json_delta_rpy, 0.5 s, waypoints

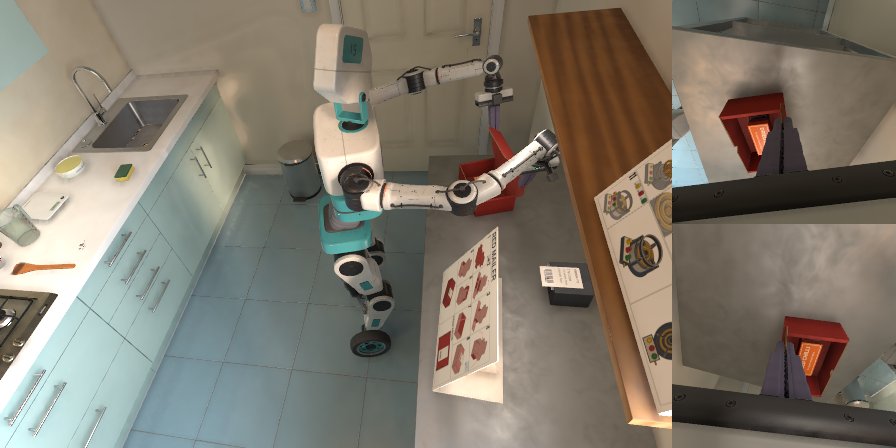R 617 -145 175, 0 34 -94, -100 1 0, 2. L 613 151 175, 1 -34 -94, 100 3 0, 2. Base. Camera 66 -1202 1279, -8 67 -73, 98 -7 -17

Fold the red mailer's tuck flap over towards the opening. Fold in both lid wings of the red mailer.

{"right": {"position": {"x": -32.0, "y": 14.6, "z": -0.1}, "rotation": {"roll": 0.0, "pitch": -0.3, "yaw": -45.1}, "grip": 0.00}, "left": {"position": {"x": -31.5, "y": -15.3, "z": -0.1}, "rotation": {"roll": 0.1, "pitch": 0.0, "yaw": 45.1}, "grip": 0.00}, "base": {"forward": -0.2, "left": 0.0, "turn_left": 0.0}}
